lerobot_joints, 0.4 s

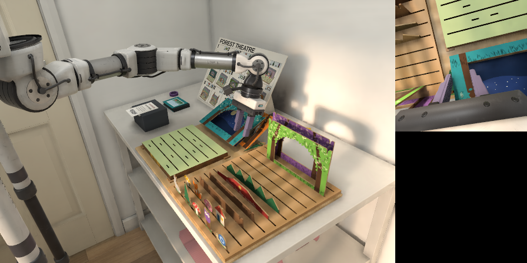R joints -27 84 93 68 -97 -98 139, 801 -77 72, -30 0 -95, 0 100 0, 39. Torso joints 681. Base. Camera 275 -786 591, 39 77 -50, 86 -50 -9
{"j1.pos": -26.9, "j2.pos": 84.0, "j3.pos": 93.4, "j4.pos": 67.5, "j5.pos": -97.2, "j6.pos": -97.9, "j7.pos": 138.6, "grip.pos": 35, "t1.pos": 681.4, "forward.pos": 0.0, "left.pos": 0.0, "turn_left.pos": 0.0}

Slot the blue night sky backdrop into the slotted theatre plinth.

{"j1.pos": -31.3, "j2.pos": 86.7, "j3.pos": 91.0, "j4.pos": 86.7, "j5.pos": -92.9, "j6.pos": -93.3, "j7.pos": 124.7, "grip.pos": 27, "t1.pos": 681.4, "forward.pos": -0.2, "left.pos": 0.0, "turn_left.pos": 0.0}
